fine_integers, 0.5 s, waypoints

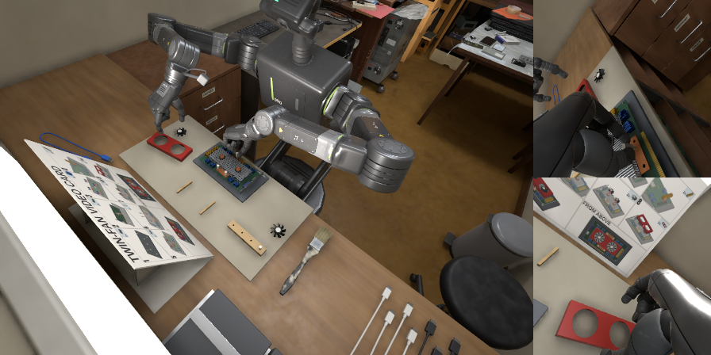R 479 -195 920, 0 1 -100, 100 0 0, 44, tips 15 6 124, 15 87 125, 6 44 74, -10 40 66, -21 39 60. L 377 2 864, 21 0 -98, 0 100 0, 0, tips 15 -36 124, 16 -56 126, 7 -43 70, -10 -40 62, -21 -39 56. Base. Camera 786 416 1531, -48 -33 -81, -66 75 9
47940,-19544,92035,-22151,-22214,-128,4370,1487,648,12432,1463,8666,12549,619,4369,7409,-970,4028,6623,-2111,3900,5952,37707,159,86370,-20,29297,62,0,1492,-3588,12432,1606,-5551,12585,657,-4318,6964,-977,-4035,6179,-2136,-3934,5604,0,0,0

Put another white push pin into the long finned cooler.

47941,-19521,92038,-22156,-22221,-114,4323,1484,659,12434,1473,8706,12548,620,4370,7420,-973,4034,6622,-2087,3893,5956,37658,-795,86405,-172,29317,-49,0,1517,-3958,12341,1702,-5169,12499,654,-4313,7033,-985,-4023,6230,-2110,-3931,5660,-2,-14,0
